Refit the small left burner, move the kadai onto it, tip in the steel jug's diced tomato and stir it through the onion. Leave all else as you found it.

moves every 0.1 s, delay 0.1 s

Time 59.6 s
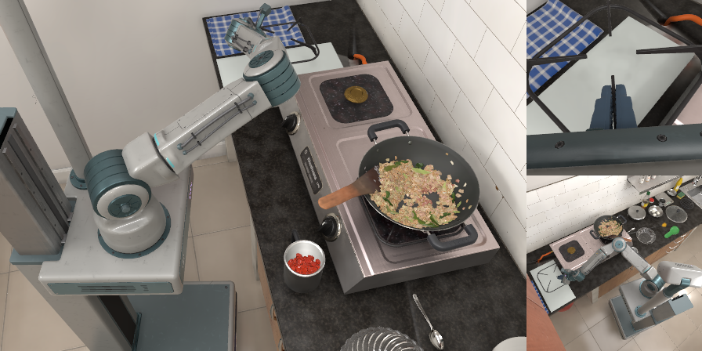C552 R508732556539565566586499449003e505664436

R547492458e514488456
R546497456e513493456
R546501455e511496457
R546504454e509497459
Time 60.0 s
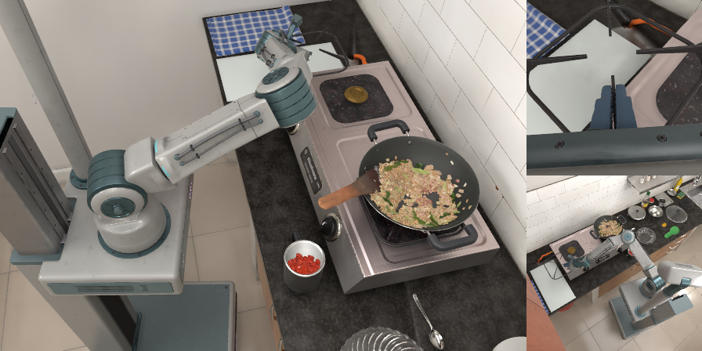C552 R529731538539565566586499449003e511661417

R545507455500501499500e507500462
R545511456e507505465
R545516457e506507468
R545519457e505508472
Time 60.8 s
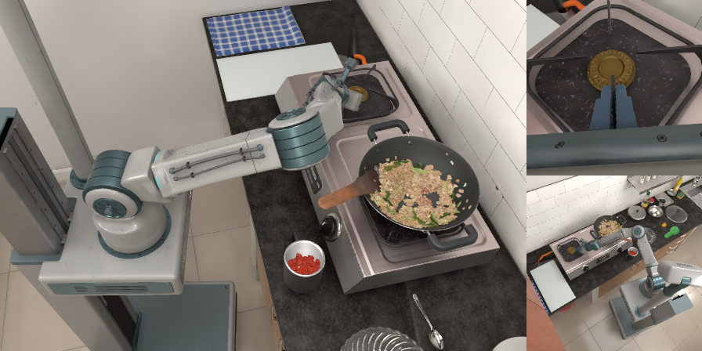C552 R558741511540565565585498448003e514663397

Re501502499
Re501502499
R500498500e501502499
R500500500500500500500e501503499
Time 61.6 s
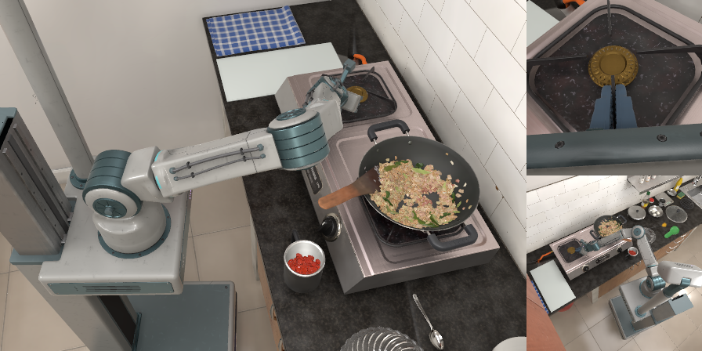C552 R558744511540566564585499448003e515664397

R500504500e503508499
R500503500e502506499
Re501503500
Re501502500
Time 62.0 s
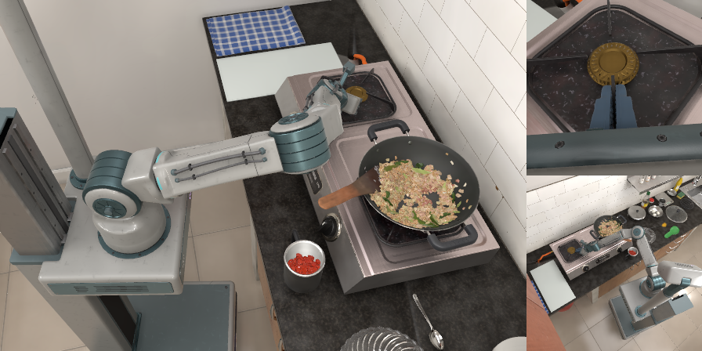C552 R558745511540565565585499448003e516666397

Re500500500
Re500501500
Re500501499
Re500500501
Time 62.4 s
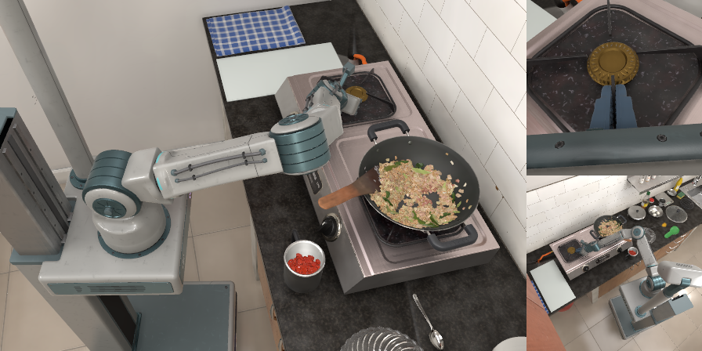C552 R558745511540565565586500448003e516667396

Re500499503
R500500500500500500522
hold
hold
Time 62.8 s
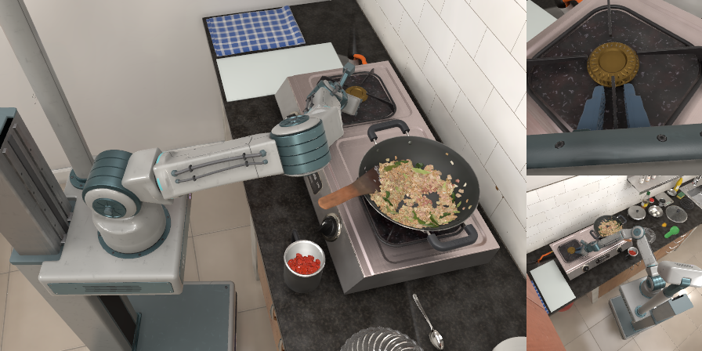C552 R558745511540565565586500448025e516667396

hold
R498490497498500500500
R495472492
R494462488497501501506
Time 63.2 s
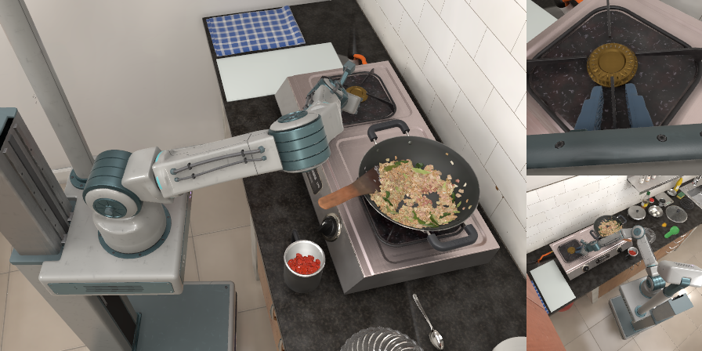C552 R557740510540566564586499448025e513660396

R497466485495504503500
R503477482490509505500e475457516
R509487478485514506500e482473517
R511493475482517508500
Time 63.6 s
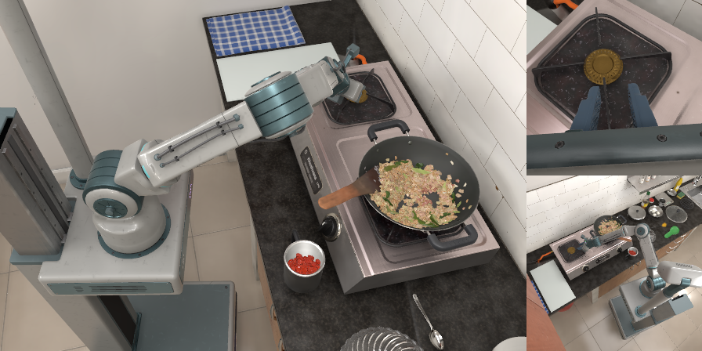C552 R559728500544578545576494436031e504643401

R511496473480518509500
R511496473480519509500
R510495473480519509500
R510494473480519509500
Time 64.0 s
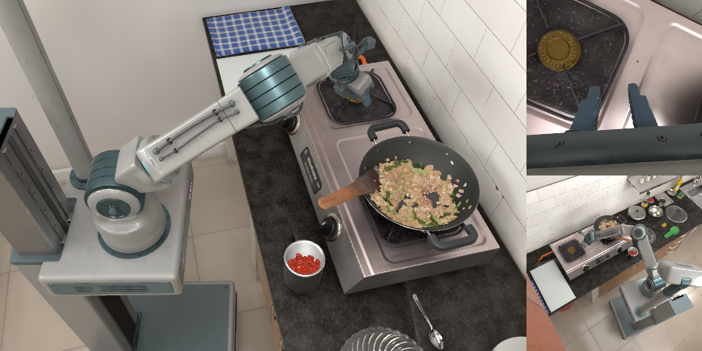C552 R564727491542590513560483422031e503643409

R510494473480519509500
R510494473480519509500
R510493473480519508500
R509493474480519508500
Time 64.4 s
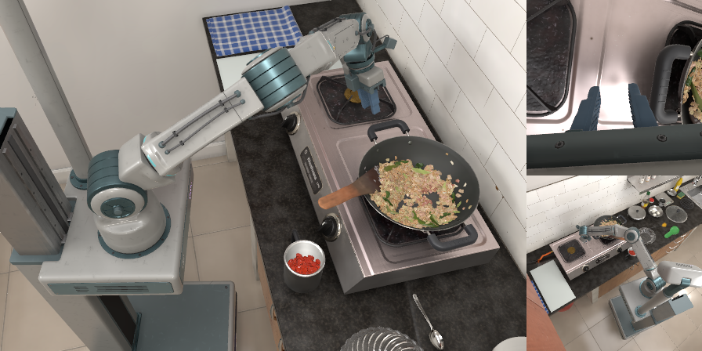C552 R569723478526592471538463415031e504650422

R509492474480519508500
R506494480484514506500
R503497490492507503500
hold
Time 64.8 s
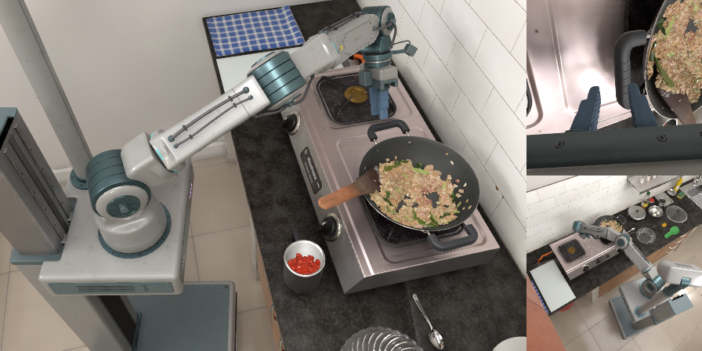C552 R572721472514587452528451418031e505662434

hold
hold
hold
R506509495500502499500
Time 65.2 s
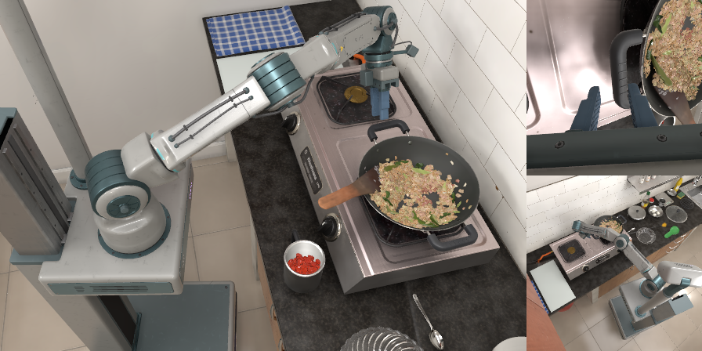C552 R572721471514587452527450418031e505663435

R512517490500504498500
R512523487500504498500
R507523486
R503522487
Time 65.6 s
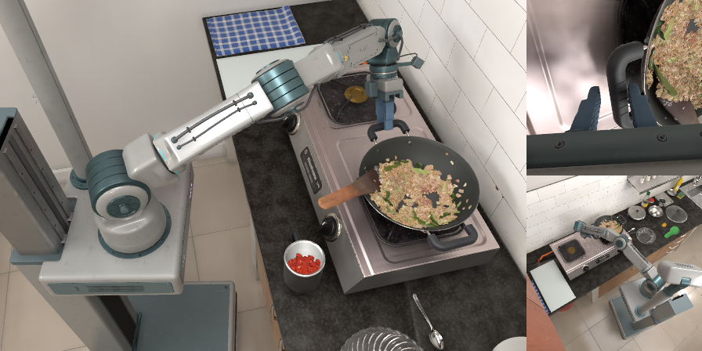C552 R576731466513586451522450417031e507667433

R503520488
R502518490
R502517490e507506491
R502516490
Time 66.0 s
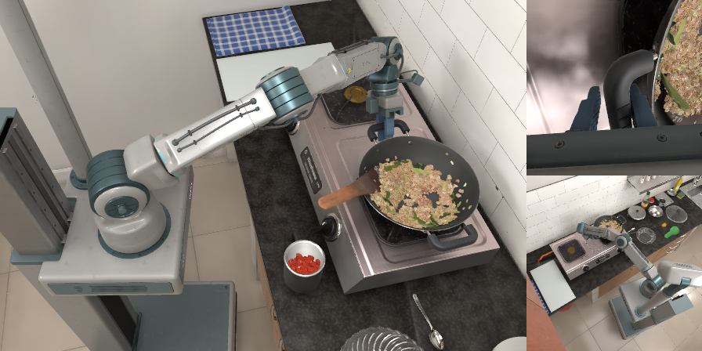C552 R577738462513586451522450417031e510668429

R503515491
R501509495
R500503498
hold
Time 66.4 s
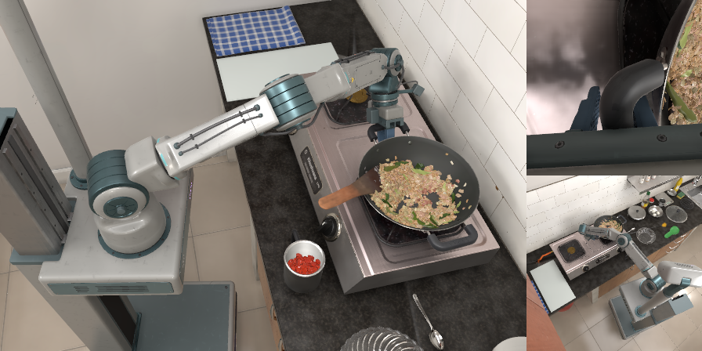C552 R578742460513587452522450416031e511670427

R500501499500500500468
hold
hold
hold
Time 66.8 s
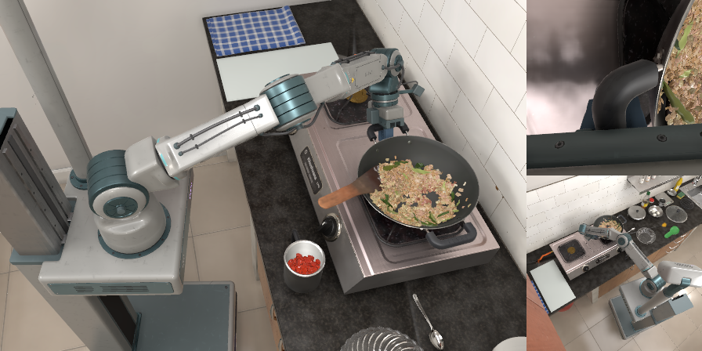C552 R578742460513587452523450417017e511670427

R499500500499501500500
R500498498494501498500
R501496495489501496500
R500495494486501495500
